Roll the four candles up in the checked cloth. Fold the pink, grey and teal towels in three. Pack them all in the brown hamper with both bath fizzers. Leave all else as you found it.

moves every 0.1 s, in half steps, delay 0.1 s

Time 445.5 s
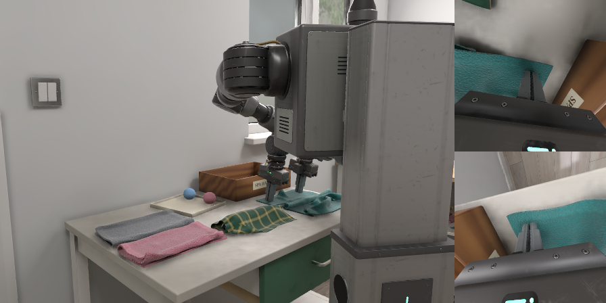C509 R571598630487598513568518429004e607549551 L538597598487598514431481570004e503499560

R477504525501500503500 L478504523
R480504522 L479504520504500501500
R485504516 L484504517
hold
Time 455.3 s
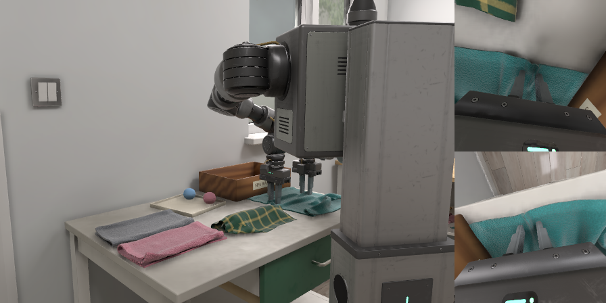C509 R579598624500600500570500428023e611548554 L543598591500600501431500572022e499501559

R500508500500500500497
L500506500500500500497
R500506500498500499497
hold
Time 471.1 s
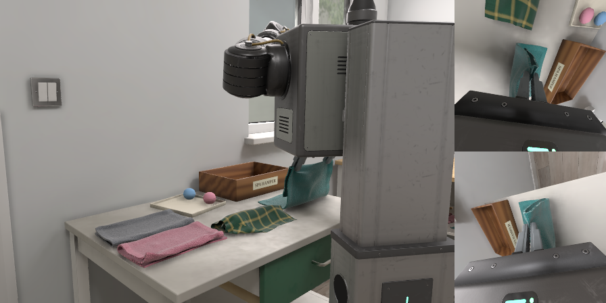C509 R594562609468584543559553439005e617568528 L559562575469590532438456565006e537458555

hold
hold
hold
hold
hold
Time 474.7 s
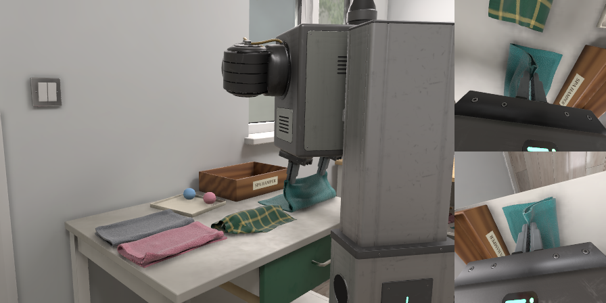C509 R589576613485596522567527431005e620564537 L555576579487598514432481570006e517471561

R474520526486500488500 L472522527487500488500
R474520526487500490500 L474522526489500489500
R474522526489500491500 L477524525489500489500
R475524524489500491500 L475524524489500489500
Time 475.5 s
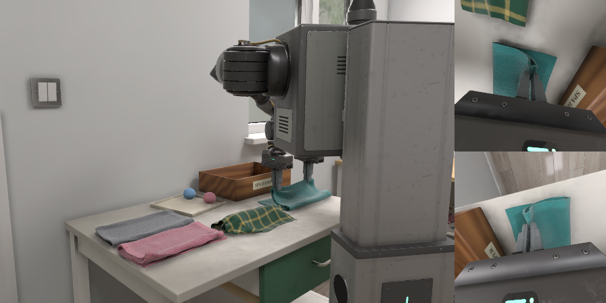C509 R579585624498600505569505428005e613550552 L544585590501600499430502572006e502480561

R478520523493500497500 L478522521492500493500
R478520523493500495500 L478520523494500493500
R478520521494500493500 L478520521494500493500e490530498
R481520520496500494500 L481520520494500493500e492536499
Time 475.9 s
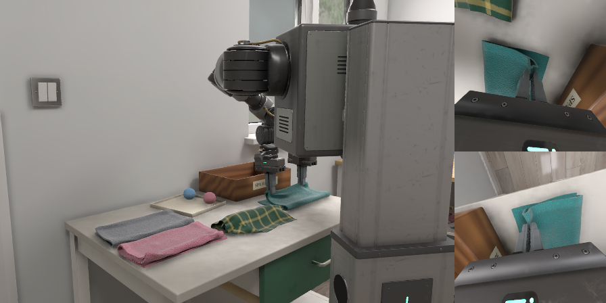C509 R574590629501600499569499428004e607541558 L540590594506600493431509572006e501484561

R485516516495500496500 L486518514493500495500e499530497
R489510511497500497500 L489512511495500496500
hold
R499500502
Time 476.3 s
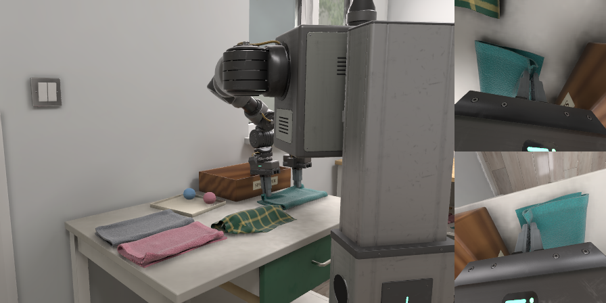C509 R571593632504600496569494428005e603530564 L537593597510599490431514571006e500490561

hold
R500500500498500499500
hold
hold
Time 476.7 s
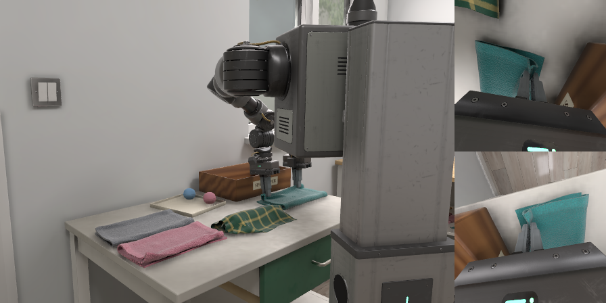C509 R571593632504600496569494428005e603529564 L537593597510599490431514571006e500490561

hold
R497502501504500501500 L497504501501500503500
R497506503505500504500 L497508503503500503500
L497506503
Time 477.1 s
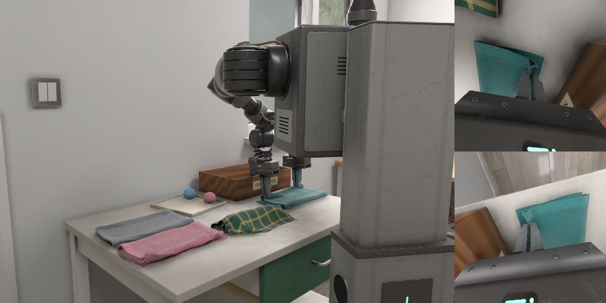C509 R571593632503600497569496428005e603529564 L536594598509599490431513571006e500490561

R499502502
hold
hold
hold
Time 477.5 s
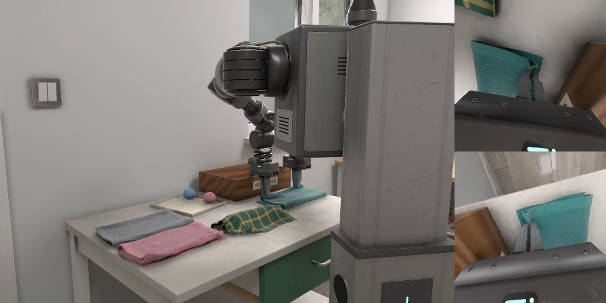C509 R570594632502600498569497428005e603530564 L536594598508599491431512571006e500490561

R500500500500500500514 L500502500500500500514
hold
hold
hold
hold
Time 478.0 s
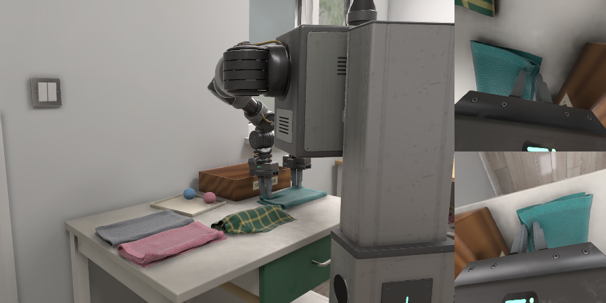C509 R570594632502600498569497428018e603530564 L536594598508599491431512571020e500491561

hold
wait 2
R499500504501500503500 L497498501503500503500
R495498507503500503500 L496496505507500505500
R492492510506500507500 L492490510510500508500
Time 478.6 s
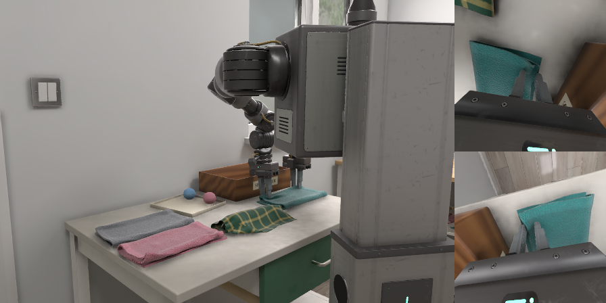C509 R570594633501600498569498428019e603530564 L536594598507599492431510571020e500490561

R489486511508500507500 L488484513513500512500
R493478508510500508500 L490476509514500514500
R497468503511500511500 L497468503512500513500
R504460495511500511500 L503458497513500512500
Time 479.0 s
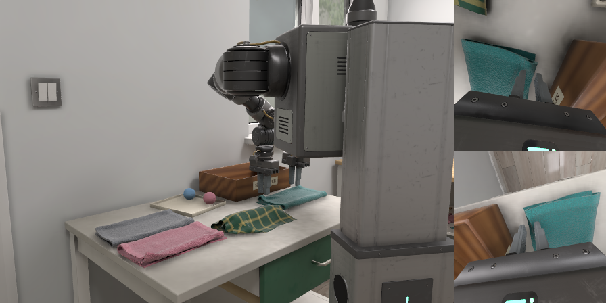C509 R568590635496600504569506428019e603533563 L534590600499600501430499572020e500487561

R511454489511500511500 L507454492513500512500
R514458486510500508500 L508456490511500511500
R512466487506500507500 L511466489508500507500
R507482492503500503500 L507480494505500504500
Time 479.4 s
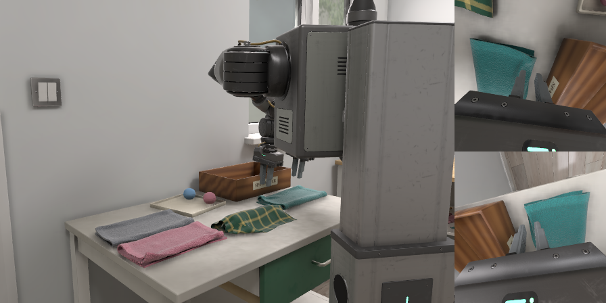C509 R571582633489599512569516429019e606542557 L535581599492599509431488571020e501479561

hold
hold
hold
hold
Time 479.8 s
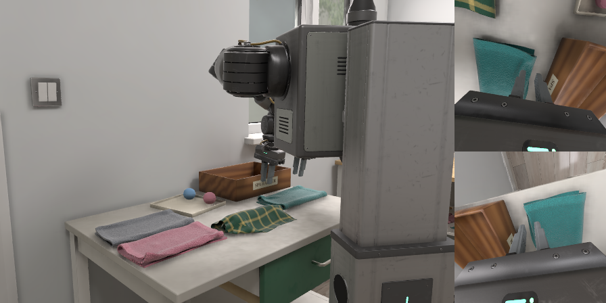C509 R571580632488599512568517429019e607544556 L536580598490599510431486571020e501477561

L499490482501500496540
L495480465503502493540
L488468445503502488540e435464485
L485464429504502484540
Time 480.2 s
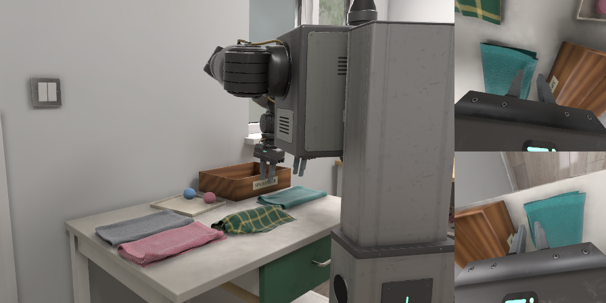C509 R571580632488599512568517429019e607544556 L535577594494599512431487571036e497476560

L484466422505502483540
L483474420504502484540
L481486419503500486537
L478496420503500488500
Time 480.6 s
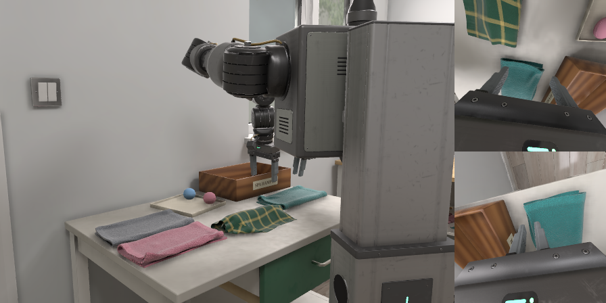C509 R571580632488599512568517429019e607544556 L532571578505599516431492572093e480470555

L476502419502500490500e441504474
L476504419500500489500e444506473
L477508417500500489500e450512473
L475514419501500492500e450522473
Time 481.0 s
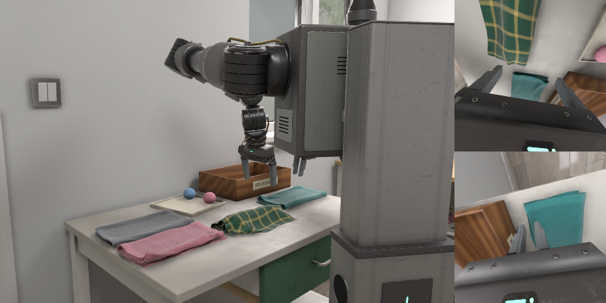C509 R571580632488599512568517429019e607544556 L527571561513598517430496572109e468471550

R500498500 L473520418500502494500
L472522420500502494500
L476522432500500496500
L483520450
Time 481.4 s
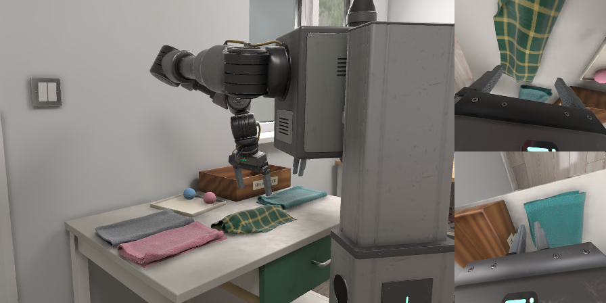C509 R571580632488599512568517429019e607544556 L521575545518597518431499572109e457477544

L491512475498500499500
hold
L500500500
hold
